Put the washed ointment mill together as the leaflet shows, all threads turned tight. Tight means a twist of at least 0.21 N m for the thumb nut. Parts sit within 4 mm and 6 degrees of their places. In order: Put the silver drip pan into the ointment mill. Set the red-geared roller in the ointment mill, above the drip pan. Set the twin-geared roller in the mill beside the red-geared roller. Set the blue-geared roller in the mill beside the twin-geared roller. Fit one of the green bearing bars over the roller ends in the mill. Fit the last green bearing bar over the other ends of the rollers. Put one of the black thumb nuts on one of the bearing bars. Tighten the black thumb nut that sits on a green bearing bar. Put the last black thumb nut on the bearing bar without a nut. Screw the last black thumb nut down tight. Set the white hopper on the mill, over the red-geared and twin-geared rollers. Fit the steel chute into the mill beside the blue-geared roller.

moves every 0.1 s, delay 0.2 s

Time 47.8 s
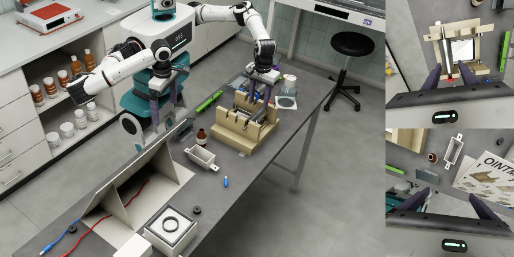C542 R474729525500600500457500410128e406690508 L569743557501600501422500562062e557678629

L515507560e523491560
L515511560
L515514559
L515515559500500501500
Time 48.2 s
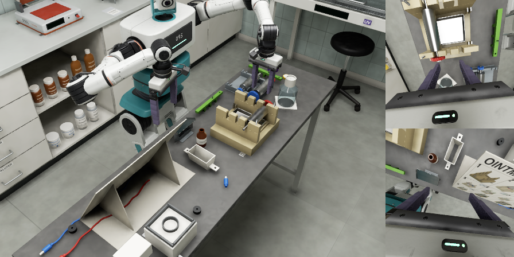C542 R474729525500600501457501410128e406690508 L576742582501600500422501562062e569671654

L515516559
L515516558
L514514554e498509549
L512513547
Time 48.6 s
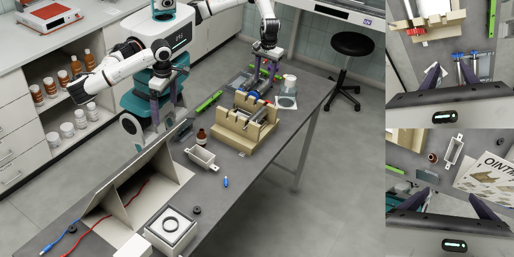C542 R474729525500600500457501410128e406690508 L583749607501600499422501562062e574675679

L508511534
L505511522
L503510511
L501509504
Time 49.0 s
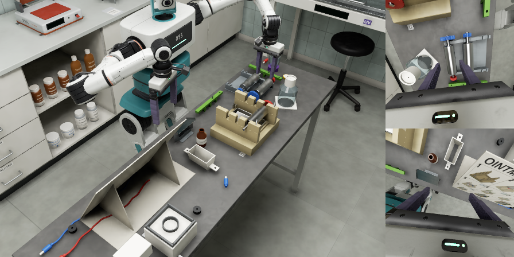C542 R474729525500600500457500410128e406690508 L587754625500600499422501562062e573679698

L500506501
L500503500
hold
hold
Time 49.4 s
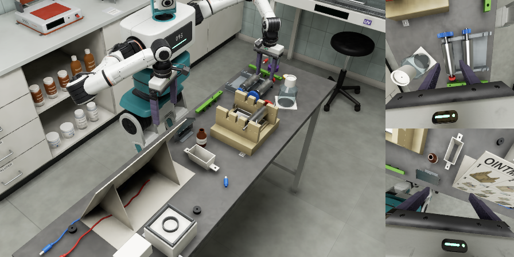C542 R474729525500600500457500410128e406690508 L588757627500600500422500562062e573681701

hold
L501506499
L501514499
L501524499
L500530498
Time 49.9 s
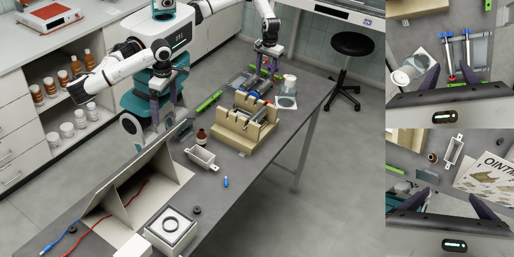C542 R474729525500600500457500410128e406690508 L588758627500600500422500562062e573682700

L500529498
L500524499e502505496
L500518500
L500512500
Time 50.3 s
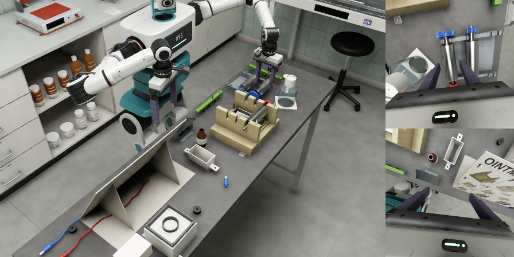C542 R474729525500600500457500410128e406690508 L588770626500600500422500562062e575686698

L500506500
hold
hold
L500500500500500500460
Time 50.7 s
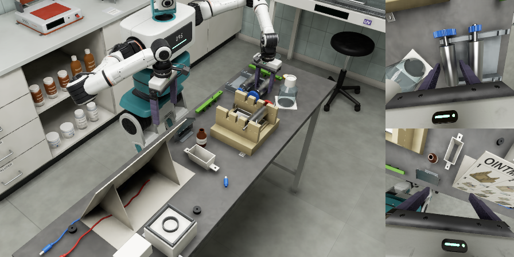C542 R474729525500600500457500410128e407690508 L588776626500600500422500562062e576687697

L500500500500500500460
L500500500500500500460
hold
L500500500500500500460
L500500500500500500490
L500500500500500500490
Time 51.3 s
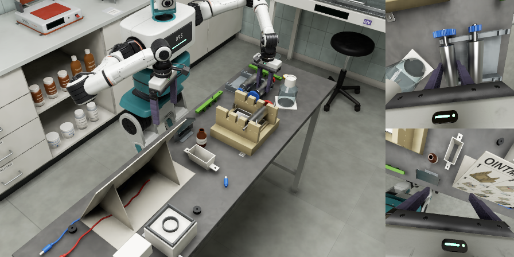C542 R474729525500600500457500410128e407690508 L588776627500600500422500562043e576687697

L500500500500500500490
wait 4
L500492500
L500481500
L501464499
L500451498
L498444494499500499500
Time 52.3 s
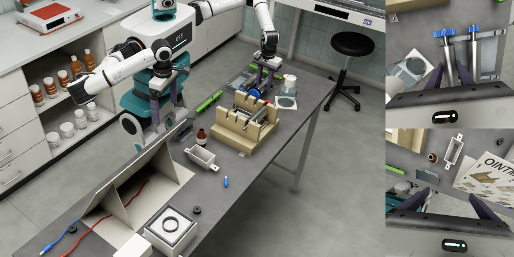C542 R474729525500600500457500410128e407690508 L588771627500600500422500562043e575686698

L494444487498500498500e494476496
L488453471495500494500
L483464457492500490500
L480476450490500487500
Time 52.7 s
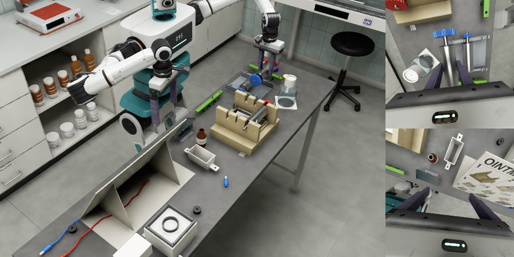C542 R474729525500600500457500410128e407690508 L587748622503600498422504562043e573678699

L480482448488500485500
L480488448486500484500e496482472
L481491447485500483500e494482468
L481493447486500482500e493484461
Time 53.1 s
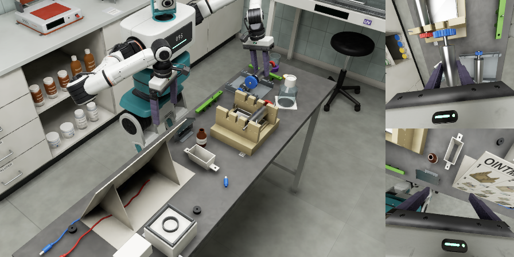C542 R474729525500600500457500410128e407690508 L578738601524596483425529559043e572670689

L480493448486500483500e491486454
L479493447486501484500e488488449
L479494447487501485500e484492445
L480499451489501487500e483499447
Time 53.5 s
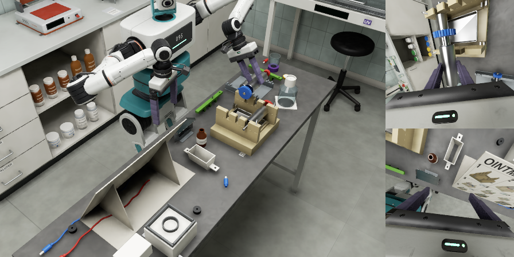C542 R474729525500600500457500410128e407690508 L569736578547581464436559549043e568663671

L483503459492500490500e484505453
L489508475495500494500e490507469
L496511488e496507484
L500511497e500506493
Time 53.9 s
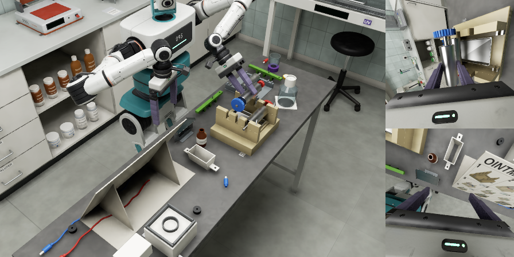C542 R474730525500600500457500410128e407690508 L560736559559566454448575541043e561662648

L501508499
L500505500
hold
hold
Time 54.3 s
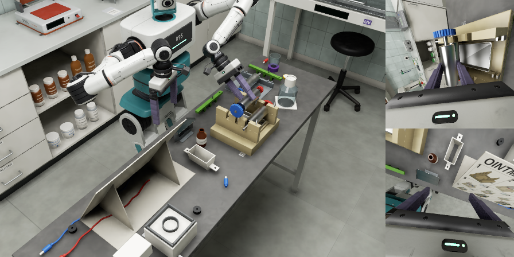C542 R474729525500600500457500410128e407690508 L560741557560565453449576540043e560664643

hold
hold
hold
L500498501499500499500
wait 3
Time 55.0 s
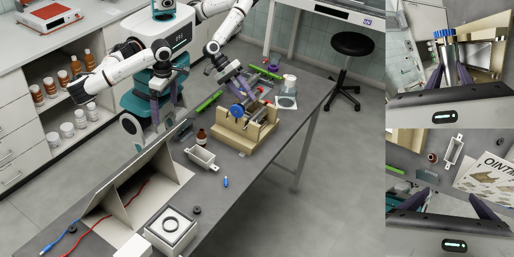C542 R474729525500600500457500410128e407690508 L560742557560564453449576540043e560665643

L499499500
L499501499
L499503498501499499500
L499504499
L499504500
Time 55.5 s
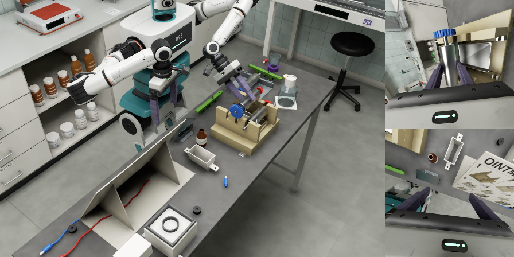C542 R474729525500600500457500410128e407690508 L560742557560564453449577540043e560665643

L500504500
L499504500
L499504500
L499504501
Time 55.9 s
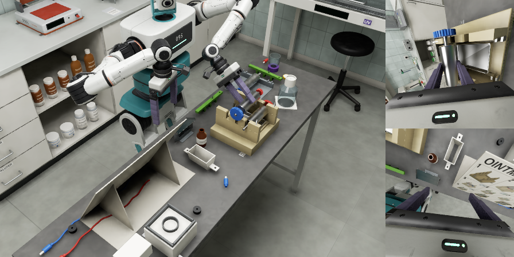C542 R474729525500600500457500410128e407690508 L560745557561564454450576540043e559666641

L500504501
L500504500
L499504500
L499504500
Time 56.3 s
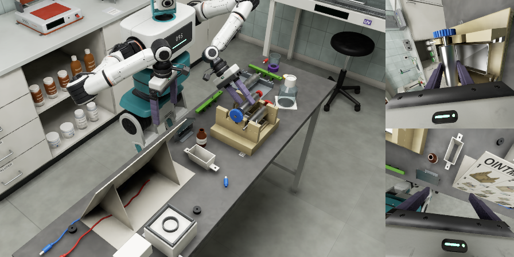C542 R474729525500600500457500410128e407690508 L560747557561564454450577540043e560667640

L500504501
L500504500
L499504500
L499504500
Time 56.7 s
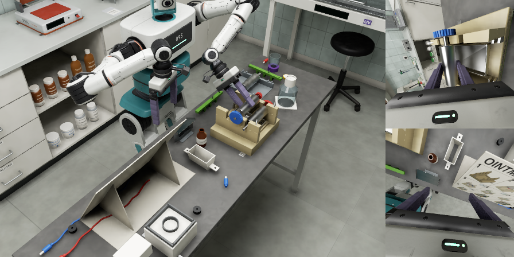C542 R474729525500600500457500410128e407690508 L560749557561564454450577540043e560669639

L500504501
L500505501
L500505501
L499505500
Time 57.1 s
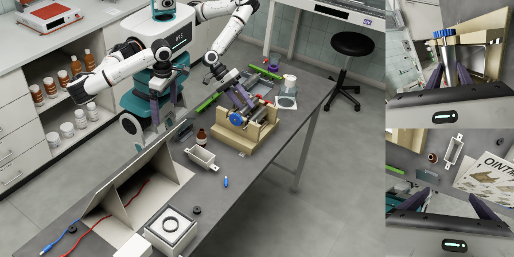C542 R474729525500600500457500410128e407690508 L560752556561564454450577540043e560670638

L499504500
L499504500
L499504500
L499504500
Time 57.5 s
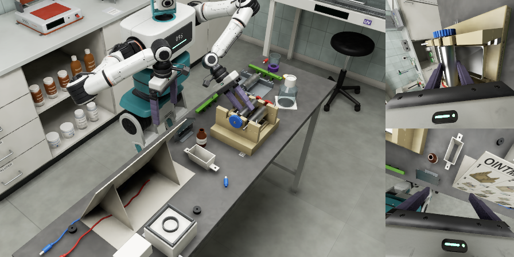C542 R474729525500600500457500410128e407690508 L560755556561564454450577540043e560672637

L500504501
L500503501
L499502501
L499501500
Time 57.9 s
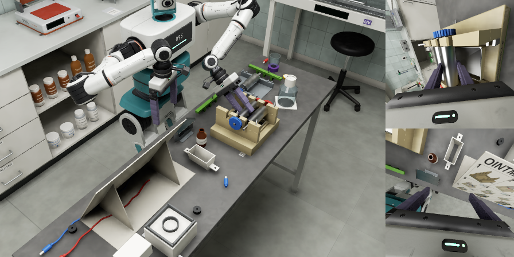C542 R474729525500600500457500410128e407690508 L560757557561564454450577540043e560674636

hold
hold
L500500500500500500510
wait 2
L500500501
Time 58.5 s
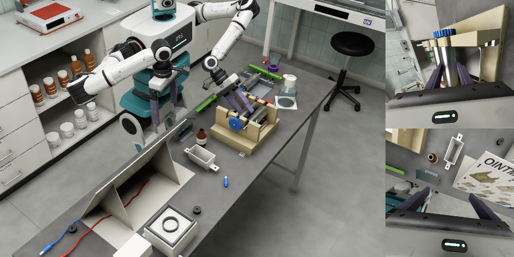C542 R474729525500600500457500410128e407690508 L560758556561564453450577540043e561674636

hold
hold
hold
hold
